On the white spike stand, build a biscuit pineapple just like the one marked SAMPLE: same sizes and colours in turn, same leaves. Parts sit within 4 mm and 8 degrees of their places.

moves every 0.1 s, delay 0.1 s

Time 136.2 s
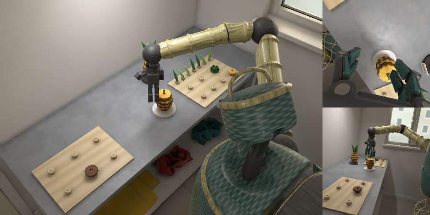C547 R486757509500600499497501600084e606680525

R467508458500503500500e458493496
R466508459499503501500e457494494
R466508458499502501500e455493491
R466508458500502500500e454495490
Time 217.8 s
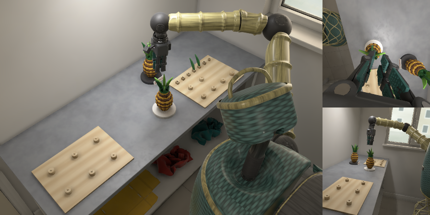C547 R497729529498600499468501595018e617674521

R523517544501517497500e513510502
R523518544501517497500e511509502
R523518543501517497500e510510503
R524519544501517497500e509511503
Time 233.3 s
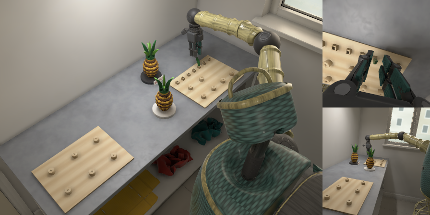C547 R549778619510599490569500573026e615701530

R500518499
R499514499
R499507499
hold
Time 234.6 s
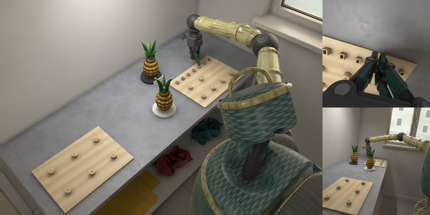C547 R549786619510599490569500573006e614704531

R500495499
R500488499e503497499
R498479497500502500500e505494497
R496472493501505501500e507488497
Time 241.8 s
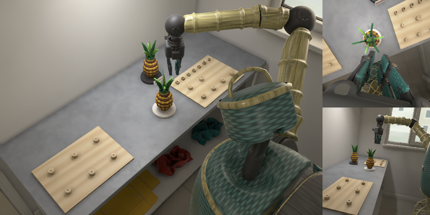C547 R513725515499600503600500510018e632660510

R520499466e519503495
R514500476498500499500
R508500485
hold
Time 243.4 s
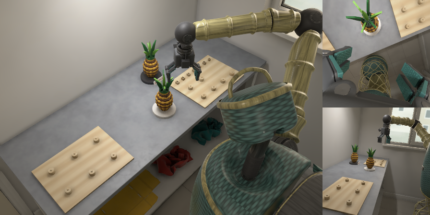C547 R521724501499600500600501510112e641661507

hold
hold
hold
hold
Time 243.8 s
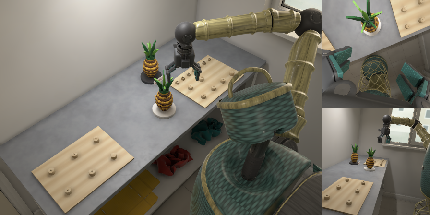C547 R521724501499600500600501510112e641661507

hold
hold
hold
hold
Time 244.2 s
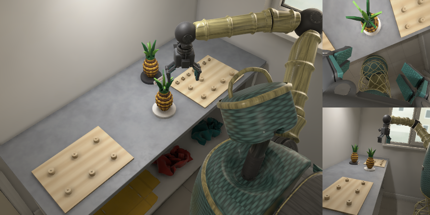C547 R521724501499600500600501510112e641661507

done
